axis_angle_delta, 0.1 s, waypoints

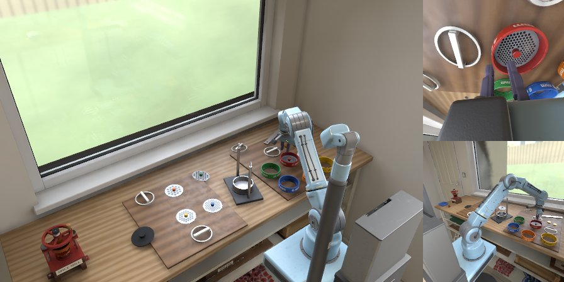R 589 -286 81, 0 1 -100, -94 -34 0, 22. Base. Camera -531 966 1241, 68 -47 -56, -57 -82 -1

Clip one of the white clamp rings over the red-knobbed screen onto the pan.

position: 4.0 0.4 -0.2; rotation: 0.00 0.00 -1.00 9.2
base: 0.0 0.0 0.0
